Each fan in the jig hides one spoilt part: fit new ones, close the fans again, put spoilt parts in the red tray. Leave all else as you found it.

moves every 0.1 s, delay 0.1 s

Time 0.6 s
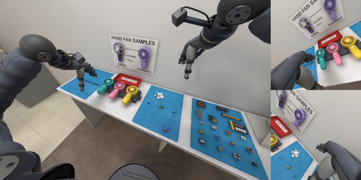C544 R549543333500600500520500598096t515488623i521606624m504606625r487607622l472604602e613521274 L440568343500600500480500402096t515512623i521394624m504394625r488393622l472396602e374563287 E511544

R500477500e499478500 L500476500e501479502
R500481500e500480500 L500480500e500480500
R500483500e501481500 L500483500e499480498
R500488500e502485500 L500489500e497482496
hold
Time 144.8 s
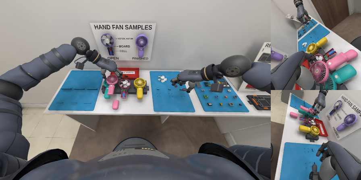C556 R559596323500600500419501559015t517526607i517568608m507543574r490540566l479539560e636545255 L470599346500600500400500502067t514495625i524413625m507413625r490457556l478458551e390561299 E498555

L532513503
L516521501
L505520500
L500514500
L499509500
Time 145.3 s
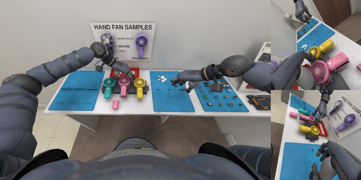C556 R559596323500600500419500559015t517526607i517568608m507543574r490540566l479539560e636545255 L482606348500600500400500502068t514495625i524413625m507413625r490457556l478458551e396563303 E498555

L500508500
hold
hold
L499501500t502481500
hold
Lt502486500i499508500m500506500
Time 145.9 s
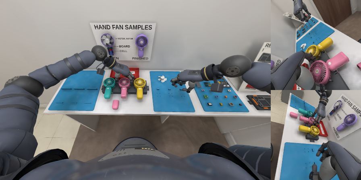C556 R559596323500600500419500559015t517526607i517568608m507543574r490540566l479539560e636545255 L482609348500600500400500502071t514498625i524411625m507411625r490457556l478458551e396565303 E498555

Lt500495500i500503500m500502500
L500502500t500501500i500499500m500499500
Li500499500m500499500
L500500498
L499498491t500499500
L499497483
L499498473
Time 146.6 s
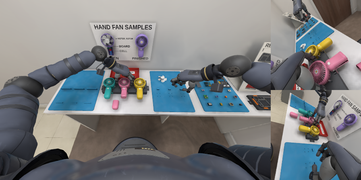C556 R559596323500600500419501559015t517526607i517568608m507543574r490540566l479539560e636545254 L482609346500600500400500502075t513500624i524410625m506410625r490457556l478458551e395565302 E498555

L499500467500501500500
L499501470t501499500i500499500m500498500r500501502l500501501
L500502479m500498500r500502506l501502505e491497493
R500500500 L500501490r500501504l500501504
L500500497r500503504l501502504
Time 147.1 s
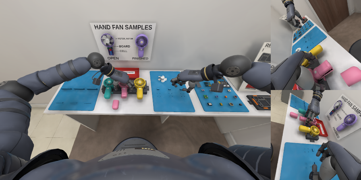C556 R559596323500600500419500559015t517526607i517568608m507543574r490540566l479539560e636545255 L481609332500600500400500502074t514498624i524409625m507409625r490458558l478459552e389565297 E498555

Lr500502504l500501504
Ll501501504
L500501500t500496500i500505500m500504500r500499504
L500504497t500495500m500505500
L500508493t500495500i500505500m500505500l500500501
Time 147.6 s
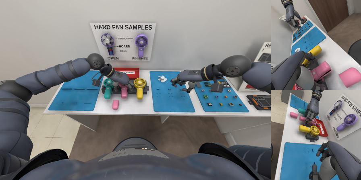C556 R559596323500600500419500559015t517526607i517568608m507543574r490540566l479539560e636545255 L481610331500600500400500502073t515497624i524410625m507409625r490461565l479461559e388565297 E498555

L500510492t500495500i500505500m500505500
L500509493t500495500i500505500m500505500
L500505496t500495500i500505500m500505500
Lt500496500i500505500m500505500
Lt500496500i500505500m500505500
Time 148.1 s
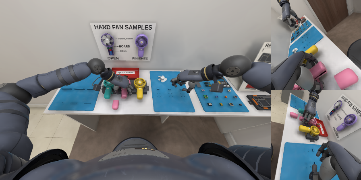C556 R559596323500600500419500559015t517526607i517568608m507543574r490540566l479539560e636545255 L481614328500600500400500503057t515489624i524418625m506417625r490460566l479461560e387567295 E498555

Lt500496500i500505500m500505500
Lt500496500i500505500m500505500
Lt500496500i500505500m500505500
Lt500496500i500505500m500505500
Lt500496500i500505500m500505500
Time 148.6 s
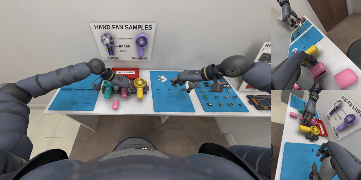C556 R559596323500600500419500559015t517526607i517568608m507543574r490540566l479539560e636545255 L481614328500600500400500502042t515483624i524427625m506426625r490460566l479461560e387567295 E498555

Lt500496500i500505500m500505500
Lt500496500i500505500m500505500
Lt500496500i499500500m500505500
Lt500495500m500500499
Lt500495500i500499500m500499500
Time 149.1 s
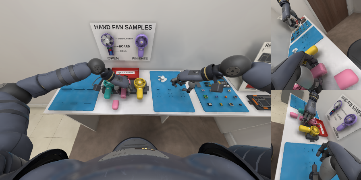C556 R559596323500600500419500559015t517526607i517568608m507543574r490540566l479539560e636545255 L481614328500600500400500503032t515478624i524431626m506431626r490460566l479461560e387567295 E498555

Lt500497499i500504499m500503499
Lt501492498i500507499m500508498r500500498l500499498
Lt501486496i499510497m499511496r500500497l501500497
Lt501484496i499510498m499511497l501499497
Lr500500497l501499497
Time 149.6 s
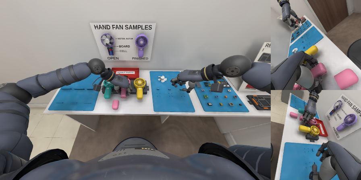C556 R559596323500600500419500559015t517526607i517568608m507543574r490540566l479539560e636545255 L481614328500600500400500503029t515476624i524432625m506432625r490460564l479461557e387567295 E498555

Lr500500497
L499500500t502484496l500500498
Lt501488497i499507498m500507497
Lt500496499i500502499m500502499r500500501l500500501
L499501500t500501500i500499500m500499500
Lt500502500i500498500m500498500
L499498500t500503500i500497500m500497500
L499489500t500503500
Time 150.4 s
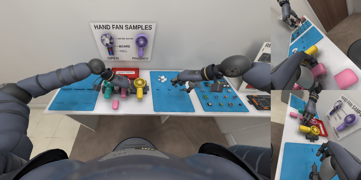C556 R559596323500600500419500559015t517526607i517568608m507543574r490540566l479539560e636545255 L481614328500600500400500502032t515477624i524430625m506430626r490460562l479460556e387567295 E498555

L500479503t500501500
L501474516i500498500m500498500r500500501l500500501
L501475530i500499500r500500502l500500502
L501490530m500499500
L501505521r500500502
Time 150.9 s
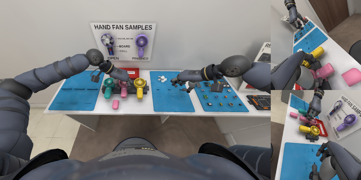C556 R559596323500600500419500559015t517526607i517568608m507543574r490540566l479539560e636545255 L481604335500600500400500502037t515479624i524427625m506427626r490460563l479460557e390563299 E498555

L500513510r500500502l500501501
L499513502
L498514500
L498518500t501500501l500500501
L498519500t501500501
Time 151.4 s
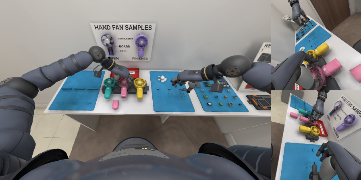C555 R559596323500600500419500559015t517526607i517568608m507543574r490540566l479539560e636545256 L482606341501600501400501503037t514479624i524427625m506427625r490460566l478461558e392565301 E498555

Li500501500
L498518501t501493499i499504499m500502500r500500499l501500499
Lt502486498i499507499m500505499r500500497l501500497
L497516501t502484497i499507499m500506499r500500498l501500498
L498508501t501489499i500502500m500503500
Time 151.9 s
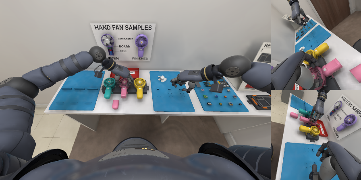C555 R559596323500600500419500559015t517526607i517568608m507543574r490540566l479539560e636545256 L482606341499600502400499502032t515478624i523432625m507429624r491460564l479461557e392564302 E498555

L499498498t500501500i500494500m500495501r500500502l500500502e496496498
L494493484t500509501i500490501m500490502
L486490467t500512501m500491501
L480493454r499500501l500500501
L478499451m500498500
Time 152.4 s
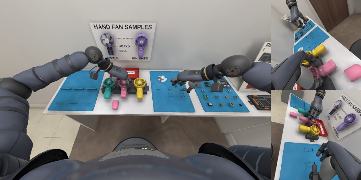C556 R559596322500600499419501559015t517526607i517568608m507543574r490540566l479539560e636545254 L478604333499600500400499502043t515481624i523424626m507424625r491460565l479461559e387562296 E498555

L479507454
R500501501 L483512461
L490516475e486500480
L496517489
L499512498
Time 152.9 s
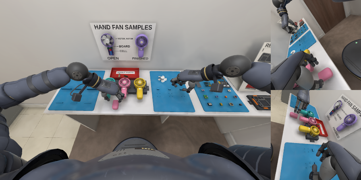C556 R559596323500600500419500559015t517526607i517568608m507543574r490540566l479539560e636545255 L469608313500600500400500502048t515485624i523422626m507422625r490460566l479461559e374562281 E498555

hold
hold
hold
L500506500500499500500
L500513500
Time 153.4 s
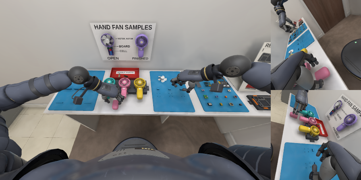C556 R559596323500600500419500559015t517526607i517568608m507543574r490540566l479539560e636545255 L469611312500600500400500502048t515485624i523422626m507422625r490460566l479461559e374563281 E498555

L501518500500499500500
L501519500
L500518500
L499513500
L500507500
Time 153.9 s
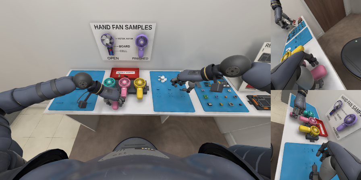C556 R559596323500600500419500559015t517526607i517568608m507543574r490540566l479539560e636545255 L469619312500600500400500501048t515485624i523422626m507422625r490460566l479461559e374567280 E498555

hold
hold
hold
Lt500494500i500506499m500505500
hold
Li500505500m500505500
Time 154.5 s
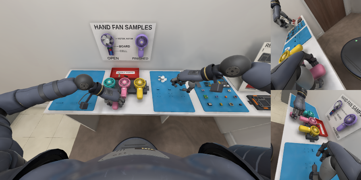C556 R559596323500600500419500559015t517526607i517568608m507543574r490540566l479539560e636545255 L469621312500600500400500501040t515481624i523427625m507425625r490460566l479461559e375567280 E498555

Lt500496500i500504500m500505500
Lt500496500i500504500m500505500
Lt500501500i500505500m500505500
Lt501492499i500503500m500503499
Lt502476493i499510497m499509496r500500497l500500498
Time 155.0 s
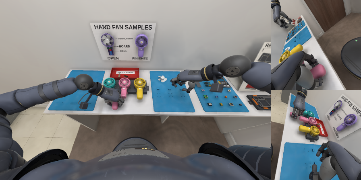C556 R559596323500600500419500559015t517526607i517568608m507543574r490540566l479539560e636545255 L469621312500600500400500501035t515480625i524431625m507430625r490460566l479461559e375567280 E498555

Lt504460485i498516494m499515493
Lt504459483i498519493m499518492l501500497
Li498521493m499520492r500500497
Ll501499498
Lr500500497l501500498
Lr500500497l500500498
hold
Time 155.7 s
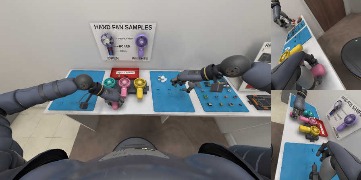C556 R559596323500600500419500559015t517526607i517568608m507543574r490540566l479539560e636545255 L469621312500600500400500501031t515476624i524430625m506430625r490460561l479460555e375567280 E498555

L500496500r500499497l500500498
L500488500501500500500
L506485499504500500500l500499498
L515488498509500500500
L522494498512501500500r500499499
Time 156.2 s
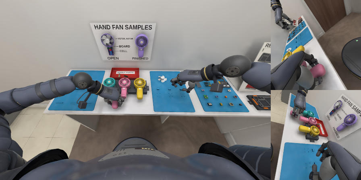C556 R559596323500600500419500559015t517526607i517568608m507543574r490540566l479539560e636545255 L471617312500600504400500501031t515476624i524430625m506430625r490459557l478460552e375566281 E498555

R501500500 L523499498513501500500
L519501497511501500500r500499499l500499499
L514501497508500500500
L508500499505500500500e504501505
Lr500498499
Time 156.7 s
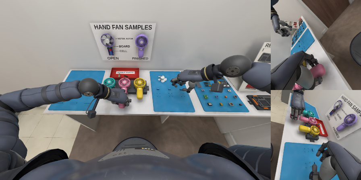C556 R559596323500600500419500559015t517526607i517568608m507543574r490540566l479539560e636545255 L481616311500597523400499502031t515476624i524430625m506430625r490458556l478458551e379569286 E498555

hold
hold
hold
L500500502500501499500
L501500504500503499500
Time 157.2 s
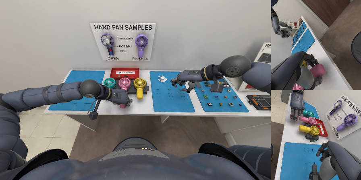C556 R559596323500600500419500559015t517526607i517568608m507543574r490540566l479539560e636545255 L481616312500597524400500502031t515476624i524430625m506430625r490457555l478458551e379569286 E498555

L501500505500504500500
L501500505500504500500
L500499505497502500500
L500497504495501500500
L500496504493500501500
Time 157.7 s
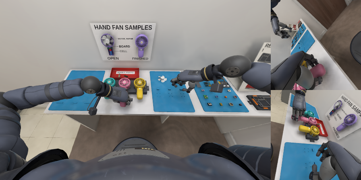C556 R559596323500600500419500559015t517526607i517568608m507543574r490540566l479539560e636545255 L481616314502598521400500508031t515476624i524430625m506430625r490457555l478458551e380568287 E498555

L500496504492500501500
R500500500 L501496505490500500500
L501496506488500500500
L501498509490500500500
L501499512494500500500
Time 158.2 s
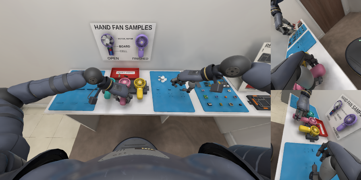C556 R559596323500600500419501559015t517526607i517568608m507543574r490540566l479539560e636545255 L481614317501600502400501507031t516476624i524430625m506431625r490457555l478458551e384567291 E498555

L501500516497500500500
L500500519
L500501519
L501503516
L500503510
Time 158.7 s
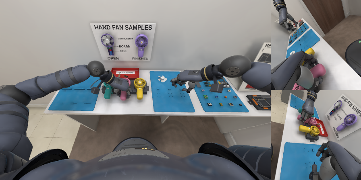C556 R559596323500600500419500559015t517526607i517568608m507543574r490540566l479539560e636545255 L481614325501600499400501507031t517476624i524430625m506431625r490457555l478458551e386568294 E498555

Lt501460483m500518493
hold
hold
L500503507t500457480i497523492m499520492
L500504513t501454478i496525491m499521491
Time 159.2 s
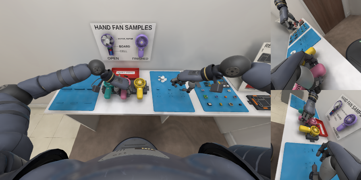C556 R559596323500600500419500559015t517526607i517568608m507543574r490540566l479539560e636545255 L482614327501600499400501508031t518476624i524430625m507431624r490457555l478458551e388568296 E498555

L500504517
L500505520t502454477m498522490e504498505
L500505519
hold
hold
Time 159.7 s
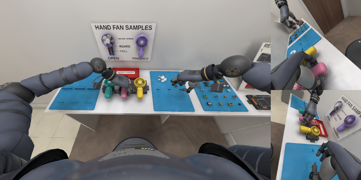C555 R559595323500600500419500559015t517526607i517568608m507543574r490540566l479539560e636545256 L482614329501600498400501509030t524476624i523430625m509431624r490457555l478458551e389567298 E498555

hold
L500503510t497475492i499513497m498511496
R501502504 L500502505t499500500i500501500m500501500
L500501502t500501500i500499500m500499500
L499501500t499502500i499497500m500497500
R499500501 L499500498t499502500i499496500m500496500
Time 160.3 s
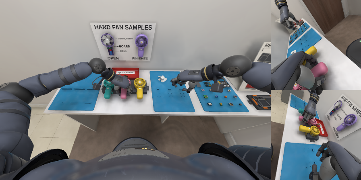C556 R559596322500600500419500559015t517526607i517568608m507543574r490540566l479539560e636545254 L482614328501600499400501508035t526479624i523429625m509430625r490457555l478458551e388567296 E498555

L499497499t496508500i500491500m500492500r500501502l500501501
L500489503t493507500i501494500m499493500r500504504l501503503
L502481507t493504500i501497500r500501505l500501504
L516478505500499500500t494500500m498499500r500501503l501501503
L531479500500498501500r500500506l500499504
